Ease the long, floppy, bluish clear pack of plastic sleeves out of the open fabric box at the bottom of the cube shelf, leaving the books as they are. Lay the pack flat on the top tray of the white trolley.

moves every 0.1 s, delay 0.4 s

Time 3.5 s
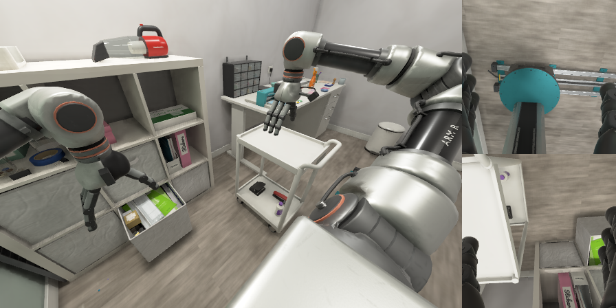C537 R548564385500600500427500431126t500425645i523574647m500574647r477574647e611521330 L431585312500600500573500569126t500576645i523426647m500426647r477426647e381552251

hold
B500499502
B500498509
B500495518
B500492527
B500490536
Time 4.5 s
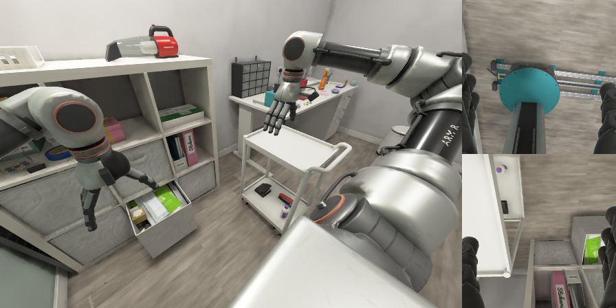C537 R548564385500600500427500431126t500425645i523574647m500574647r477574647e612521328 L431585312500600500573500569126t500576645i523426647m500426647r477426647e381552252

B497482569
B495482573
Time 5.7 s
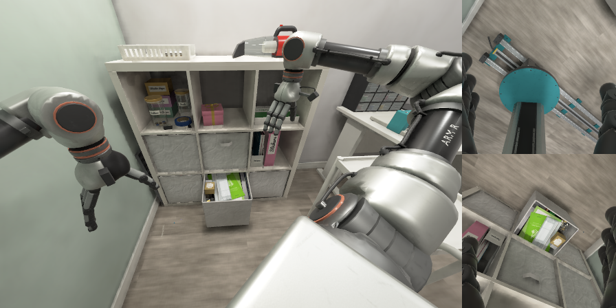C537 R548564385500600500427500431126t500425645i523574647m500574647r477574647e613521326 L431585312500600500573500569126t500576645i523426647m500426647r477426647e381552255

B494495555
B494496548
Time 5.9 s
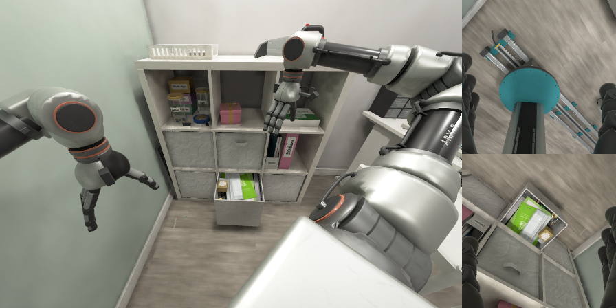C537 R548564385500600499427500431126t500425645i523574647m500574647r477574647e614521327 L431585312500600500573500569126t500576645i523426647m500426647r477426647e381552254

B495497540
B496498532
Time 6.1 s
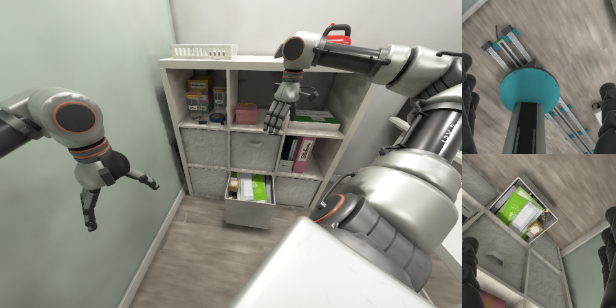C537 R548564385500600499427500431126t500425645i523574647m500574647r477574647e613521327 L431585312500600500573500569126t500576645i523426647m500426647r477426647e381552254

B498498523
B499499514
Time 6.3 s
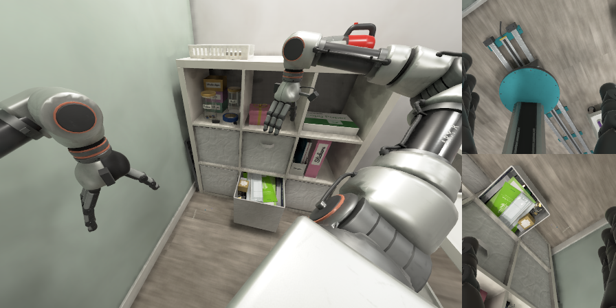C537 R548564385500600500427500431126t500425645i523574647m500574647r477574647e613521328 L431585312500600500573500569126t500576645i523426647m500426647r477426647e381552253

hold
hold
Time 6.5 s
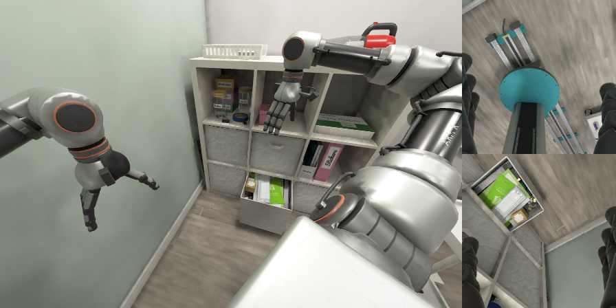C537 R548564385500600500427500431126t500425645i523574647m500574647r477574647e611521330 L431585312500600500573500569126t500576645i523426647m500426647r477426647e381552251

hold
hold
